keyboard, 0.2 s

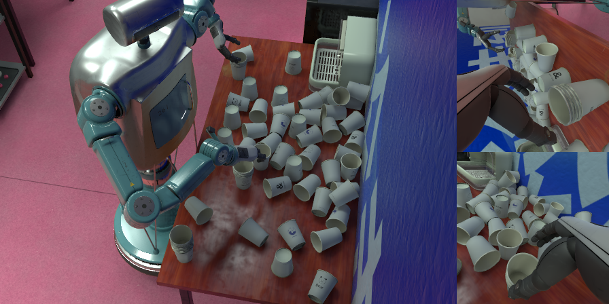R 10 1471 1141, -7 91 40, 99 2 14, 86, tips 15 -4 124, 21 97 126, 4 97 125. L -8 1472 1678, 76 65 -1, 5 -5 100, 82, tips 15 2 125, 21 -95 125, 4 -95 126. Base. Camera 1614, -2 78 62, 100 3 0

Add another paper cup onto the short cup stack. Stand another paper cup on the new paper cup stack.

R> d7 r7 w10 k3 l1 x1 L> a3 r13 s20 k2 e1 x1
